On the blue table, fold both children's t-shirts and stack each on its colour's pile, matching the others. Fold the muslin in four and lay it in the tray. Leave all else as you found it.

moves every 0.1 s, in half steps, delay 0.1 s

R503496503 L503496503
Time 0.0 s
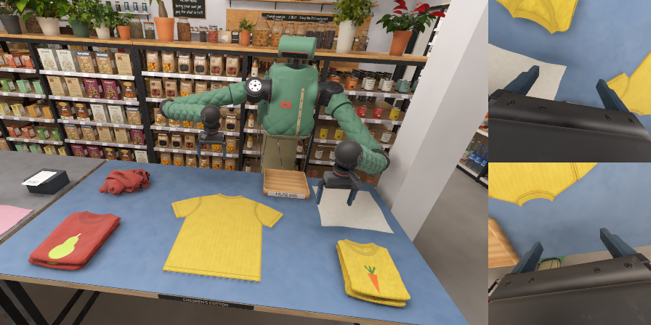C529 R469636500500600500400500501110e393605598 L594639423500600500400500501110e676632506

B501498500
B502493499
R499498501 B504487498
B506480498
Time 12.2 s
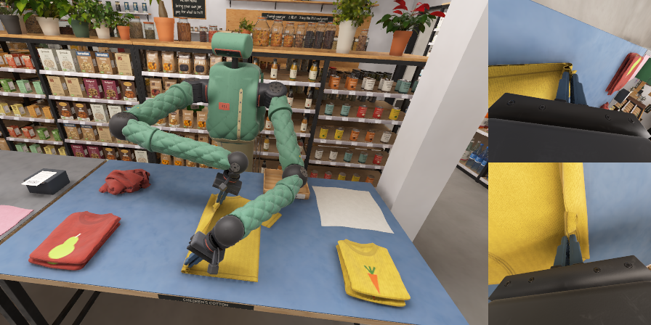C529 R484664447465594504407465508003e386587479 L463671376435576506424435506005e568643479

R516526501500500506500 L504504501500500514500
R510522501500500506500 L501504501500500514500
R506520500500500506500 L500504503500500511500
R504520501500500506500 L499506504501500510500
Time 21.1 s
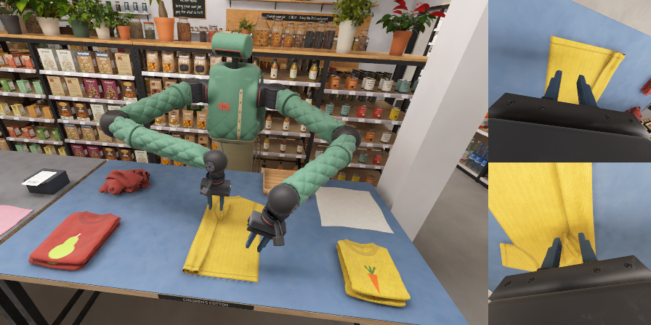C529 R481656425500600501400500509033e371589486 L521653382470595502405470508030e617591479

R511502426 L560498536498500484500e528490517
R512502422500500500505 L556498546498500484500e530484515
R518504422 L553500560498500484500
R519508421 L554502570500500483500
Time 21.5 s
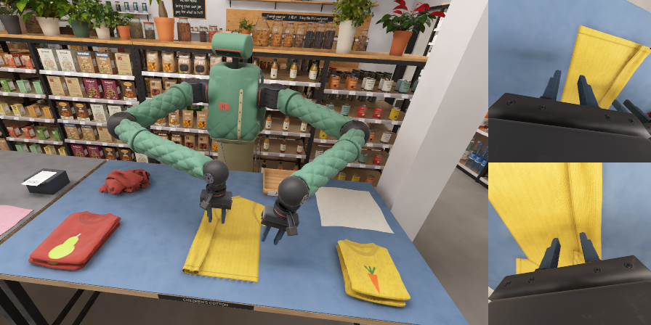C529 R485658409500600501400500509038e381591481 L533654391481598501402481509033e628587486

R521504422 L553502583500500483500
R524508431 L546506590498500484500
R526510436 L539510594498500484500e540498534
R529510442497500500500 L530510595500500486500e531496528
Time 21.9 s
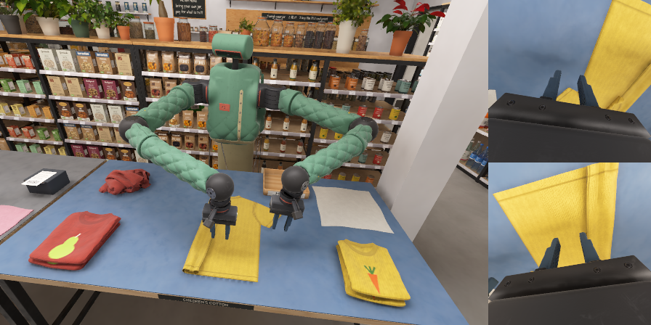C529 R489660394500600501400500508038e392592478 L543656407491600500401491509033e638586493

R535514447 L521512590500500486500e528494525
R542520452 L512516585500500489500
R551520452 L502520581
R556522454 L499528581
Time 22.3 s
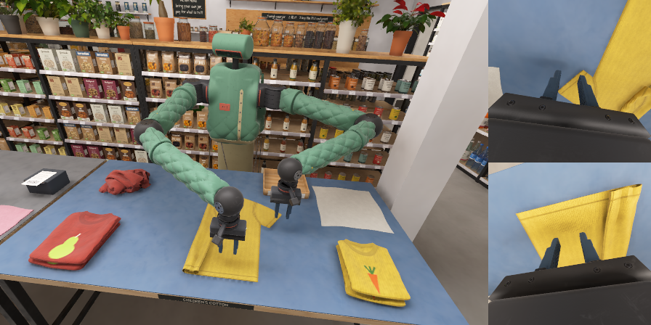C529 R499664381500600501400500509038e413594474 L547660428500600499400500509033e648584503

R558526461 L496536575
R559526466 L492538571
R551522474 L491534561e504516507
R541518481 L490528550501500499500e497514500
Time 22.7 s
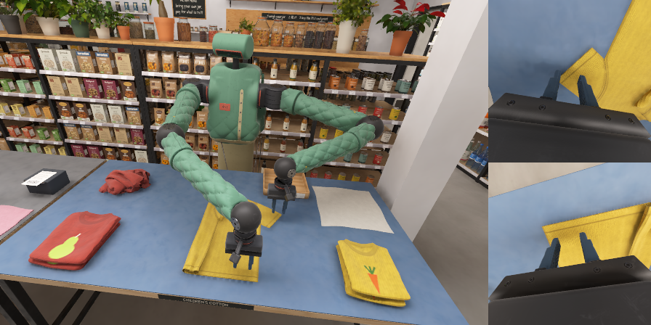C529 R512671373500600501400500509038e435597473 L547669443500600500400500509033e652588507

R525510488 L490518533e497510497
R517508497 L492514520
R504512501 L496516510
R501520504 L497522506
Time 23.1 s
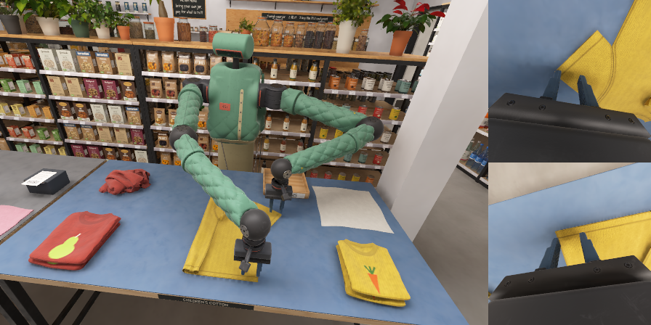C529 R516674370500600501400500509038e443598474 L545673447500600500400500508033e652589508

R499524504 L497524503
R499520504 L499520501
R497510506 L500512500
R497508506 L499506501
